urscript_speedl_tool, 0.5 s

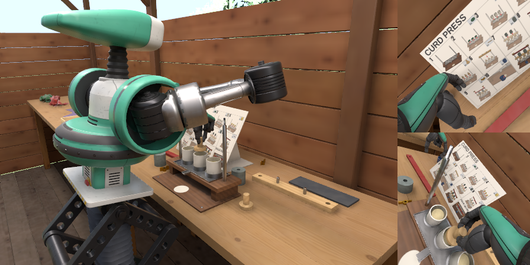R -3 356 1104, -1 100 0, 41 0 91, 13, tips 15 31 124, 25 60 125, 6 58 125, -10 42 56, -22 42 51. L -139 401 1511, 0 100 0, -88 0 -47, 69, tips 15 -5 125, 23 -89 125, 6 -89 126, -10 -40 66, -22 -39 59. Base. Camera 553, -1 28 96, 100 3 0

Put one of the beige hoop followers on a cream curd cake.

speedl(in_tool([0.000, 0.001, 0.017, -0.03, 0.03, 0.00]), a=5) # right
rq_move(254) # right
set_thumb([0.000, 0.000, 0.000]) # right
set_index([0.000, 0.000, 0.000]) # right
set_middle([0.000, 0.000, 0.000]) # right
set_ring([0.000, 0.000, 0.000]) # right
set_little([0.000, 0.000, 0.000]) # right
speedl(in_tool([0.000, 0.000, 0.000, 0.00, 0.00, 0.00]), a=5) # left
rq_move(72) # left
set_thumb([0.000, 0.000, 0.000]) # left
set_index([0.000, 0.000, 0.000]) # left
set_middle([0.000, 0.000, 0.000]) # left
set_ring([0.000, 0.000, 0.000]) # left
set_little([0.000, 0.000, 0.000]) # left
set_base([0.000, 0.000, 0.000])
